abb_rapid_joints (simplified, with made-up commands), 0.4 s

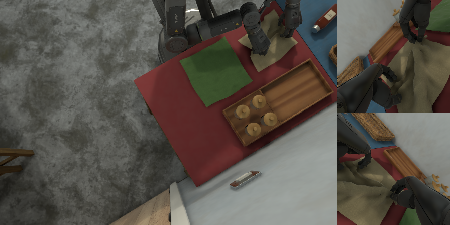R joints 15 17 -56 116 -6 -88 52, 339 -19 829, -3 0 -100, 99 11 -3, 0, tips 17 56 121, 23 70 125, 6 66 125, -10 43 56, -22 42 51. L joints 2 36 -35 118 18 -62 21, 350 149 800, -1 1 -100, -90 43 1, 40, tips 15 -19 124, 23 -74 126, 6 -75 126, -10 -41 66, -21 -39 59. Torso joints 372. Base. Camera 454 -646 2057, -12 11 -99, 66 75 0
T_ROB_R: MoveAbsJ [14.6,16.7,-56.1,115.6,-6.3,-87.5,52.3], v10, fine, tool0;
T_ROB_R: g_MoveTo 0.0;
T_ROB_R: Set_thumb [17.3,56.1,121.4];
T_ROB_R: Set_index [23.5,70.1,125.3];
T_ROB_R: Set_middle [5.9,66.0,125.3];
T_ROB_R: Set_ring [-10.2,42.7,55.7];
T_ROB_R: Set_little [-22.0,42.0,50.8];
T_ROB_L: MoveAbsJ [2.4,36.1,-35.2,117.6,18.2,-61.6,20.8], v10, fine, tool0;
T_ROB_L: g_MoveTo 40.1;
T_ROB_L: Set_thumb [14.9,-19.3,124.2];
T_ROB_L: Set_index [23.4,-74.2,125.6];
T_ROB_L: Set_middle [6.4,-74.6,125.6];
T_ROB_L: Set_ring [-9.7,-40.5,65.9];
T_ROB_L: Set_little [-21.3,-39.1,59.3];
Set_torso [372.2];
Set_base [0.0,0.0,0.0];

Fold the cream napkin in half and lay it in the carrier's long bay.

T_ROB_R: Set_thumb [17.3,65.1,117.2];
T_ROB_R: Set_index [22.5,62.1,123.3];
T_ROB_R: Set_middle [5.9,57.3,122.0];
T_ROB_R: Set_ring [-10.4,42.4,56.0];
T_ROB_R: Set_little [-21.3,41.2,51.4];
T_ROB_L: MoveAbsJ [2.0,35.9,-35.3,116.6,17.9,-60.3,20.6], v20, fine, tool0;
T_ROB_L: g_MoveTo 31.1;
T_ROB_L: Set_thumb [14.9,-24.3,124.3];
T_ROB_L: Set_index [23.3,-68.9,125.5];
T_ROB_L: Set_middle [6.3,-69.3,125.4];
T_ROB_L: Set_ring [-9.7,-40.5,66.0];
T_ROB_L: Set_little [-21.1,-39.2,59.3];
Set_base [0.1,0.0,0.0];
